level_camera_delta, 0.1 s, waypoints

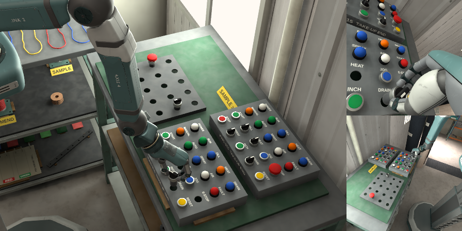R 29 1153 871, 0 100 0, 97 0 -23, 22, tips 15 26 124, 21 63 125, 4 63 126. Camera 1276, 2 72 69, 100 -2 0

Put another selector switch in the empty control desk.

R500506498499500500485t500508499i500496499m500496499
